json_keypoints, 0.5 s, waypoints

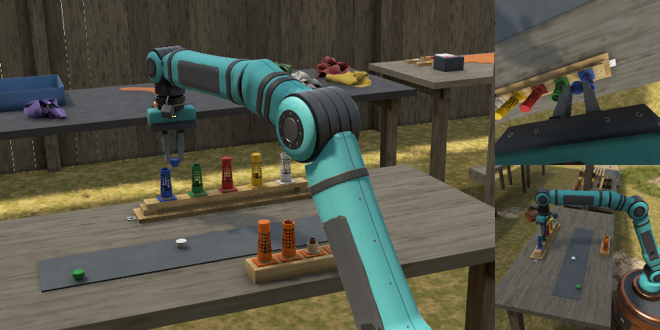R 853 285 152, 0 -1 -100, 0 100 -1, 21. Camera -786 497 634, 93 -22 -30, -24 -97 -3
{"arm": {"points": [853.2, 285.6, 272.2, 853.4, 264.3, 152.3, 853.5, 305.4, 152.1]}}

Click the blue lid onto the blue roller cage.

{"arm": {"points": [873.1, 309.5, 272.1, 873.6, 299.2, 152.1, 873.6, 319.6, 152.1]}}
